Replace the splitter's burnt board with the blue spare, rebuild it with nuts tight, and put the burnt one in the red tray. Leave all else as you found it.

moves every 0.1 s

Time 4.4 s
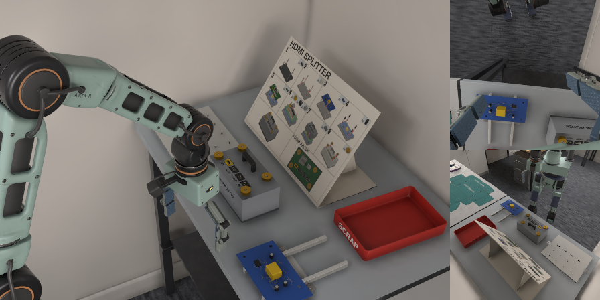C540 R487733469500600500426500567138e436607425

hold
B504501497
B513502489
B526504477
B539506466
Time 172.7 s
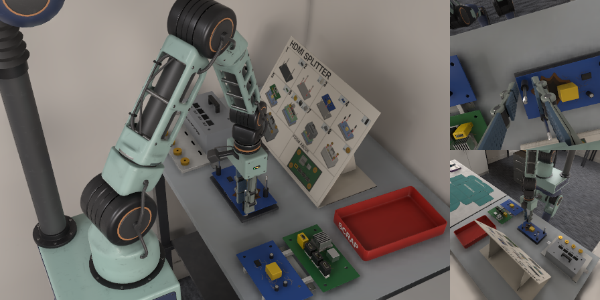C540 R516763522500600501454499589028e494618482

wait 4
R500500500500500500496
R500500500500500500504
hold
hold
hold
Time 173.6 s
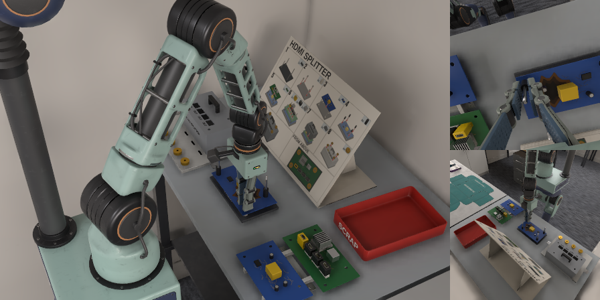C540 R516763522500600501454499589013e494618482

hold
hold
hold
R500483500e495492488
R500465500
R500454500
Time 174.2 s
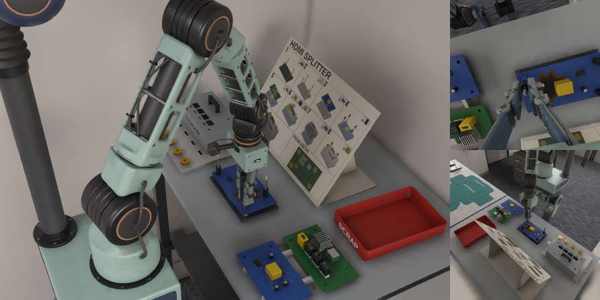C540 R516755522500600501454499589013e491614477

R498454502
R492461513
R485471526
R479485537
R475496543
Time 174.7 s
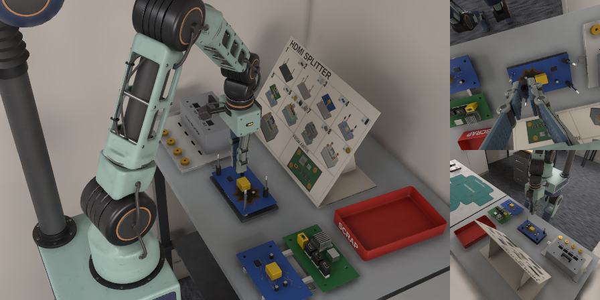C540 R511737532500600501454500589013e481609473

R474501544500501500500
R474501545
R474500545
R474501544
R474504543
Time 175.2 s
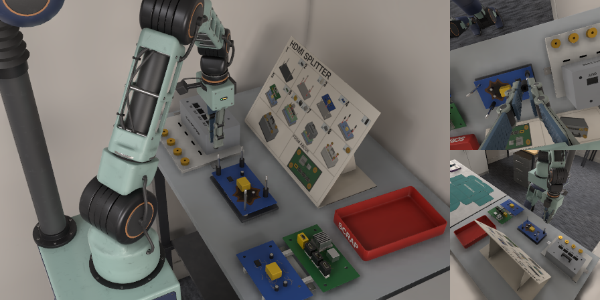C540 R496737556500600500455500589013e481615487

R475509543
R478520538
R482532531
R488541521
R493546512
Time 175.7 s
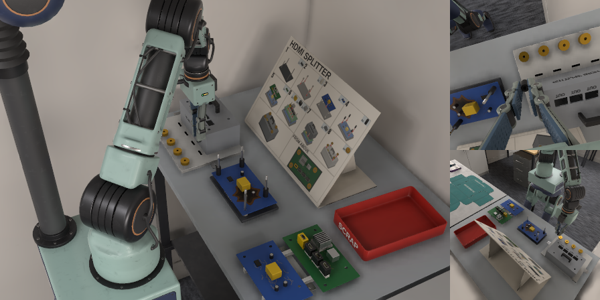C540 R486748574500600500455501589013e480627505

R498544505
R500536501501501500500e507518513
R500524499e507512508
R501514499e503507505
R500506500e501503502
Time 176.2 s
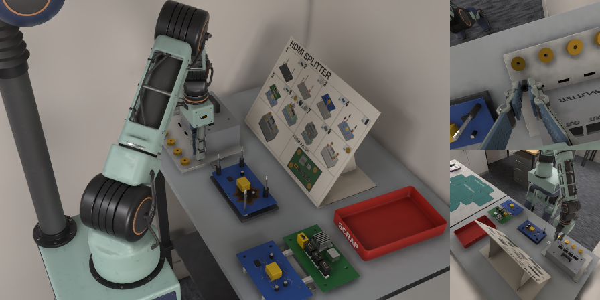C540 R485767576500600500456500590013e482636513

Re500502501
hold
hold
R500504500500500500514
hold
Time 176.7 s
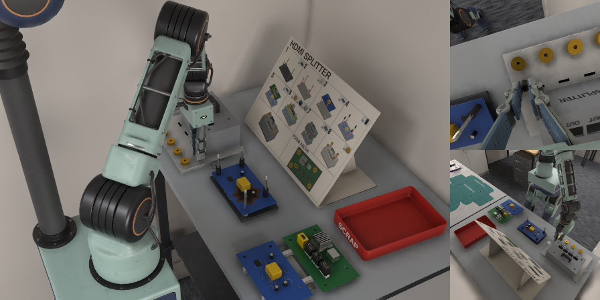C540 R485767576500600500456500590017e482636513

hold
hold
hold
hold
hold
R501484500
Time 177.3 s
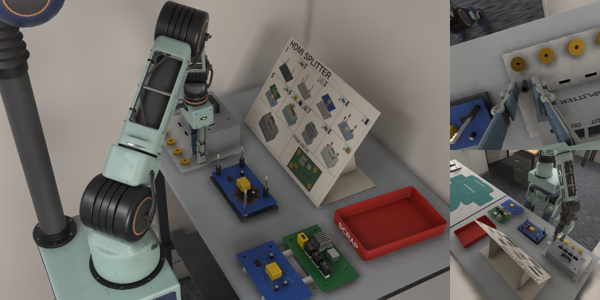C540 R485768576500600500456500590027e482637513

R501467499
R502456497
R504455493
R511460485500499501500
R517466475
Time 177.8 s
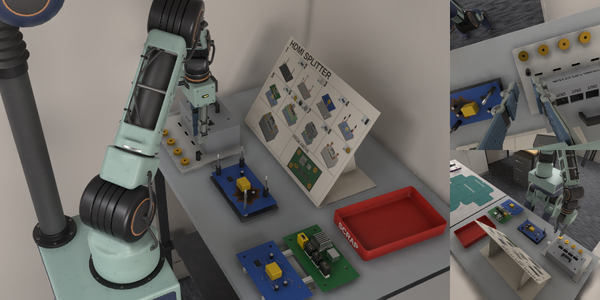C540 R487747573500600501455499589027e481624501

R523480467
R525494464499499500500
R522505470
R515510479
R508508490
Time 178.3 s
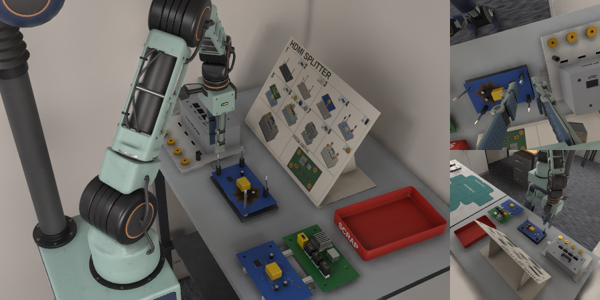C540 R498744557500600501454499589027e484617490

hold
hold
hold
hold
R501513500
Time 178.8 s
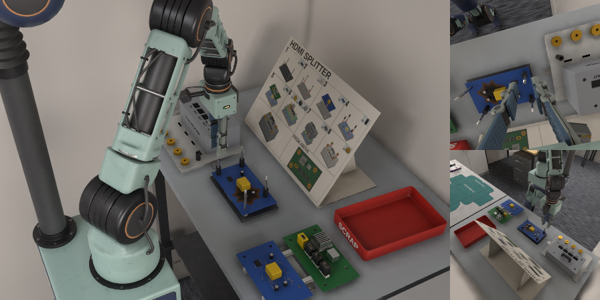C540 R499744556500600500454499589027e484618490

R501526501
R501531501
R500529500
R499527499
R500524500
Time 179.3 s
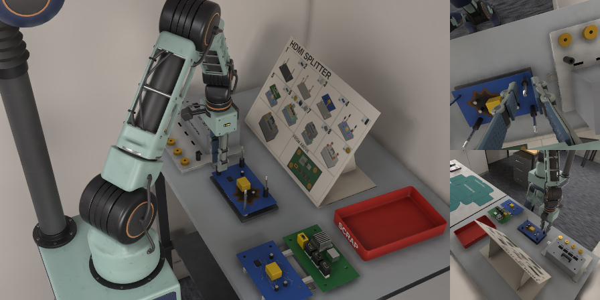C540 R499759556500600500454500589027e488624498

R500514500
hold
hold
R500500500500500499482
hold
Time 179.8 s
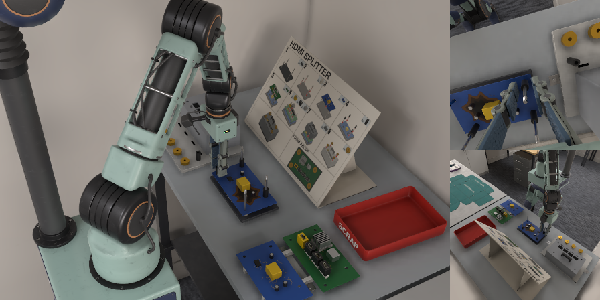C540 R499763556500600500454500589026e488626500

R500500500500500500500
hold
hold
hold
R500500500500500500496
R500500500500500500504
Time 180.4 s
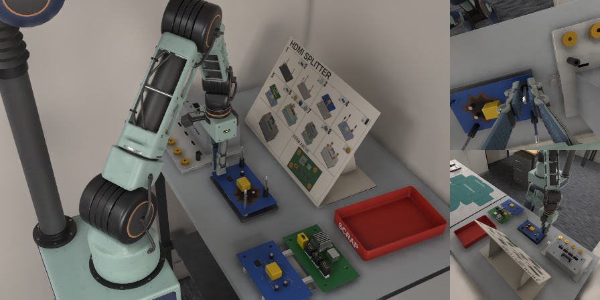C540 R499763556500600500454500589013e488626500

hold
hold
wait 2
R500483500
R500466500
R499455500
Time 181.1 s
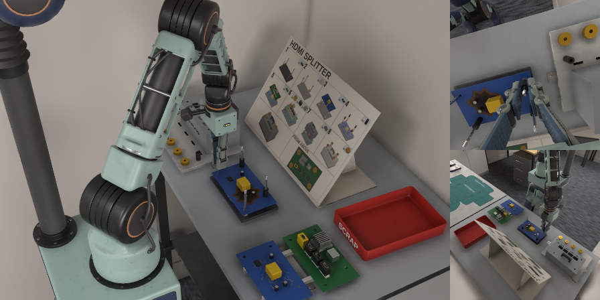C540 R499756556500600501454500589013e487622496

R498453502
R493460511
R485470523
R478485534
R475497540e498515524
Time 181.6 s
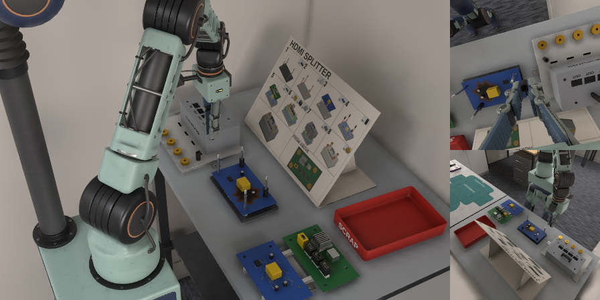C540 R493737565500600500454500589013e481618493

R473505542500501500500
R474510540
R477521536
R482533529
R489542518
